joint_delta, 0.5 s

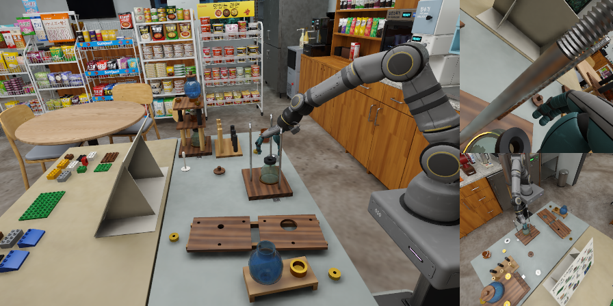R joints 54 27 5 100 34 23 -54, 433 -351 143, 0 0 -100, 91 -41 0, 62, tips 13 2 105, 18 77 106, 3 77 105. Torso joints 506. Base. Camera 648 540 615, -6 -89 -46, -99 10 -5

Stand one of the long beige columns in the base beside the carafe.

R439408426391394687652501t500499500i500500500m500500500 B500500500
